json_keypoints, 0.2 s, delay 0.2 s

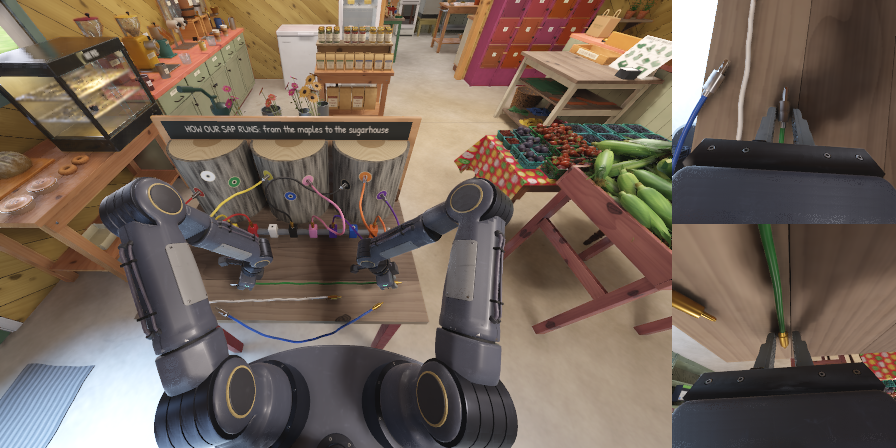R 411 -208 15, 0 -50 -87, 100 0 0, 23. L 407 338 15, -2 50 -87, 100 5 0, 23. Base. Head 0 50. Camera 50 0 773, 64 0 -77, 0 -100 0
{"right": {"points": [411.3, -148.0, 119.4, 389.9, -207.8, 15.4, 433.1, -207.7, 15.4]}, "left": {"points": [409.9, 277.6, 119.4, 428.6, 338.6, 15.5, 385.8, 336.4, 15.3]}, "base": [0.0, 0.0, 0.000], "head": [0.000, 0.872]}

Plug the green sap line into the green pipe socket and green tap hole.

{"right": {"points": [410.9, -147.7, 117.8, 400.6, -207.7, 13.8, 421.9, -207.5, 13.8]}, "left": {"points": [409.5, 277.9, 118.0, 416.8, 338.1, 14.0, 396.8, 337.0, 13.9]}, "base": [-0.1, 0.0, 0.000]}
